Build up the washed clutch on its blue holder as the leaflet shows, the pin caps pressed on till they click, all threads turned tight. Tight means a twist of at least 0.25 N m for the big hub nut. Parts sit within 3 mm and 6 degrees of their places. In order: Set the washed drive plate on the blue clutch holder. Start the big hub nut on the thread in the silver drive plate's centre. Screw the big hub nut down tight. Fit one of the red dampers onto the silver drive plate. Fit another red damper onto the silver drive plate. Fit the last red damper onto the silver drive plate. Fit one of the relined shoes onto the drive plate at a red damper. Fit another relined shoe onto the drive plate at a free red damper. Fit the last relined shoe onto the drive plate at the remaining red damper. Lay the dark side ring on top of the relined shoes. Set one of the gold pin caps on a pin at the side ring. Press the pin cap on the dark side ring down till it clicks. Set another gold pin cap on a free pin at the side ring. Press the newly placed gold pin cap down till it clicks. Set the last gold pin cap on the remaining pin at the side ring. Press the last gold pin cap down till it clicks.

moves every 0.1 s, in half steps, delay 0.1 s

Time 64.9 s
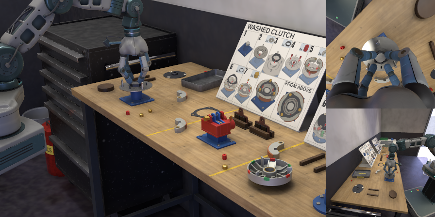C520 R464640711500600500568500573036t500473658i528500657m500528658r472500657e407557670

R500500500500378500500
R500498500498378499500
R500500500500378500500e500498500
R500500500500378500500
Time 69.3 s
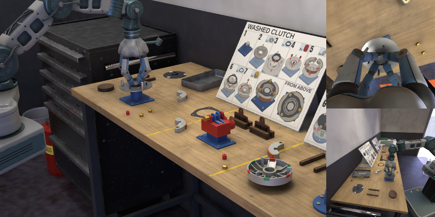C520 R463642711500600500439500421026t500478657i522500656m500523657r479500656e405562671

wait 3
Rt500505497i491500496m500490495r509500496
Rt500499499i499500499m500498498r500500499
Rt500495501i505500501m500504500r495500501
Ri506500501r494500501
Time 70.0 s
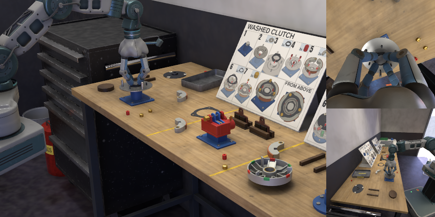C520 R463642711500600500434500425028t500477656i522500656m500524656r478500656e405562671

R500506500t500495502i507500502m500505502r493500502
R500504500t500498501m500505502r493500502
R500496500i501500501r494500502
R500488500500492500500r498500501
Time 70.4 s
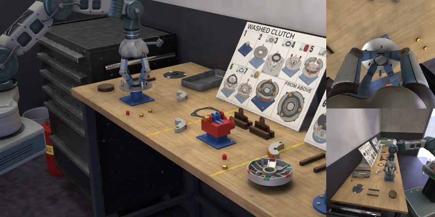C520 R464642711500600500434500425037t500472658i528500658m500528658r471500658e406562671

R500488500500452500500i499500500r501500500
R500494500500408500500m500499499r502500499
R500500500500384500500e498496499
R500500500500378500500
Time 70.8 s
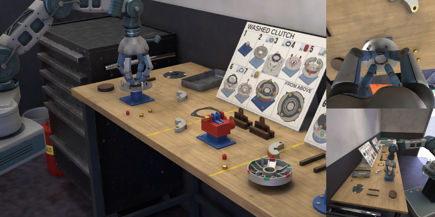C520 R464640711500600500484500401037t500472658i528500658m500528657r472500658e405561670

R498500499500378500500
R500500500500380500500e500496500
R502500501500380500500
R500500500500380500500
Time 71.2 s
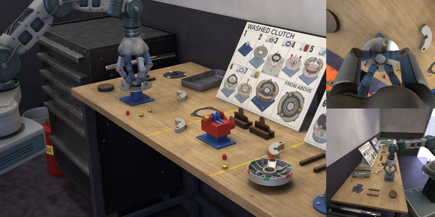C520 R463640711500600500557500418037t500472658i528500658m500528657r472500657e405560670

R500500500500378500500e500500500
R500500500499378502500
R498500499499380502500
R501500498500380500500
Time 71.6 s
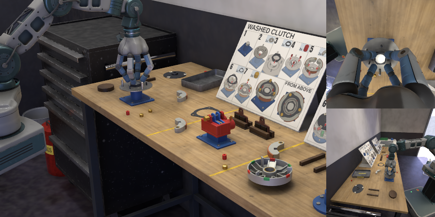C520 R463640711500600500600500503037t500472658i528500658m500528657r472500657e406559670

R501500498500380500500
R500500500500378500500
R501500503500378500500e502500501
R500500500500380500500
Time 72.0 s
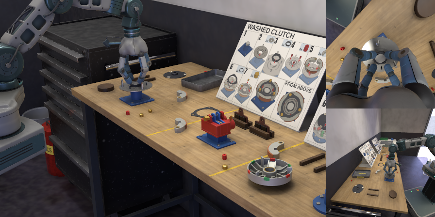C520 R463640711500600500569500572037t500472658i528500658m500528657r472500657e406557670

R498500499500380500500
R501500498500380500500
R500500500500380500500
R500498500500378500500e504498500
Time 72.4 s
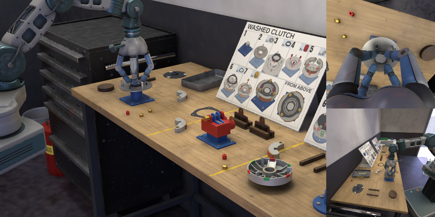C520 R464640711500600500489500599037t500472658i528500658m500528657r472500657e407556670

R499500502498378499500
R500500500498380499500
R500500500500380500500
R501500498500388500500
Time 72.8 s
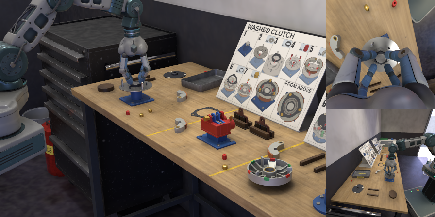C520 R463640711500600500411500545037t500472658i528500658m500528657r472500657e408555669

R500508500500428500500e499504502
R497516501500472500500t500505499i495500499m500496500r505500500
R498512499
R501504498t500502499i499500499m500496500
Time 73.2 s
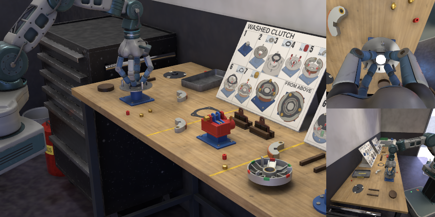C520 R463642711500600500401500514033t500474658i526500658m500526657r474500657e408556670

Rt500504498i493500497m500494497r506500497
R500504500500510500500t500506498i490500496m500492496r509500496
R501504498500550500500m500493497
R500506500500594500500m500493498
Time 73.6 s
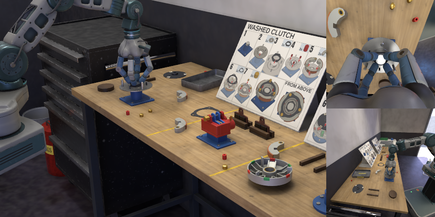C520 R463642711500600500402500520026t500478656i523500656m500523656r478500656e408555670

R500506500500618500500t500505498i491500497m500492497r507500497
R500506500500622500500i489500496m500491496r508500496
R500506500499624502500t500507497i488500495m500490495r510500495
R500506500499624502500i487500495m500488495r511500495e498514503
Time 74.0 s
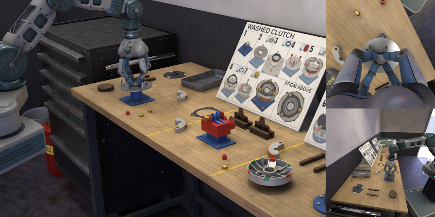C520 R463642711500600500458500591026t500478656i523500656m500523656r478500656e407556670

R500506500500624500500t500508497i486500494r512500495
R500506500501624498500t500509496i485500493m500486494r513500494
R500506500500622500500t500510495i484500492m500485493r514500493
R500506500500622500500t500511495i482500492m500484492r516500492
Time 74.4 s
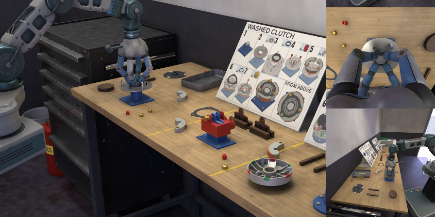C520 R463642711500600500533500594026t500478656i523500656m500523656r479500656e407558670

R501506503500624500500i481500491m500483492r517500492
R501506503500624500500t500512494i480500490m500481491r518500491e496514502
R501506503500622500500t500513494i479500489m500480490r519500490
R502506501501622498500m500481490
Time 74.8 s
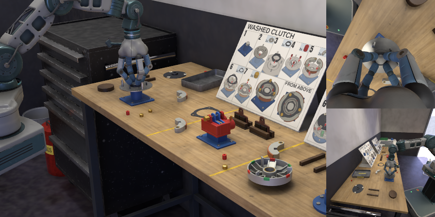C520 R463642711500600500597500524026t500478656i523500656m500523656r479500656e406559670

R502506501500624500500i479500490
R502506501500624500500
R502506501500624500500
R502506501501624498500e496514502
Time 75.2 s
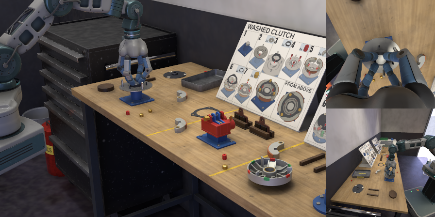C520 R463642711500600500580500440026t500478656i523500657m500523656r479500656e406560670

R502506501500624500500
R502506501500622500500
R502506501500622500500
R502506501500624500500t500512494i480500490m500481491r518500491
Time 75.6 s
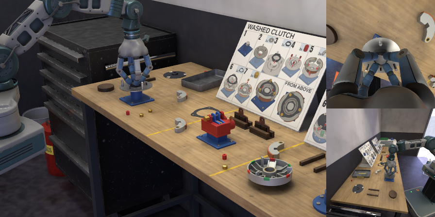C520 R463642711500600500506500400026t500478656i523500657m500523656r479500656e405561670

R502506501500624500500
R502506501500616500500e499510502
R503506499500574500500
R503506499500530500500
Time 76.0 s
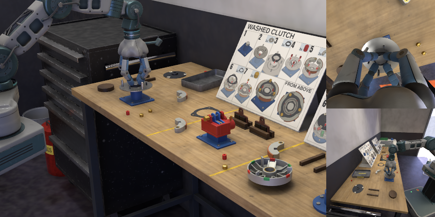C520 R463642711500600500436500423026t500478656i523500657m500523656r479500656e405562671

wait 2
Rm500482491
Rt500508496i486500493m500487494r512500494
Rt500501499i496500498m500497498r502500498
Rt500495501i504500501m500504501r495500501
Rt500494501i505500501m500505501r494500501
Rt500494502i506500502m500506502r493500502
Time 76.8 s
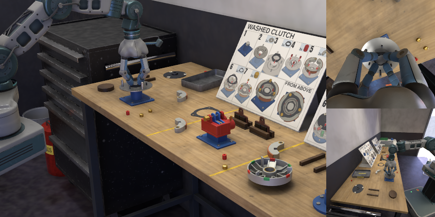C520 R463642711500600500434500425028t500476656i523500656m500523656r477500656e405562671

R500504500i506500502m500506502r494500502
R500496500t500499500i505500501
R500488500500494500500t500501500
R500488500500452500500i500500499r501500500
